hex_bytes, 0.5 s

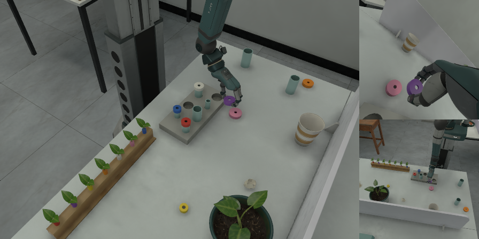R 196 835 811, 8 99 -8, 64 -11 -76, 39, tips 15 18 125, 24 72 126, 7 72 125. Base. Camera 938, 0 76 65, 100 0 0

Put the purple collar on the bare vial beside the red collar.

3465D96EB7AA7ABB06BE4800800800800800800800800800800800800
